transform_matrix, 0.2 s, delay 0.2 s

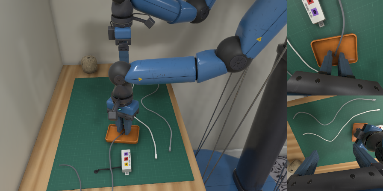R 532 10 222, 0 0 -100, 0 100 0, 94. L 543 142 20, 0 0 -100, 87 -50 0, 20. Camera 534 767 617, -8 -81 -59, -100 9 1
right matrix: -1.000 0.000 0.001 0.532 0.000 1.000 0.000 0.010 -0.001 0.000 -1.000 0.222; gripper: 0.094
left matrix: 0.502 0.865 0.001 0.543 0.865 -0.502 0.002 0.142 0.002 0.000 -1.000 0.020; gripper: 0.020

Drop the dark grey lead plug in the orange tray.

right matrix: -1.000 0.000 0.001 0.532 0.000 1.000 0.000 0.011 -0.001 0.000 -1.000 0.222
left matrix: 0.502 0.865 0.001 0.543 0.865 -0.502 0.002 0.142 0.002 0.000 -1.000 0.031
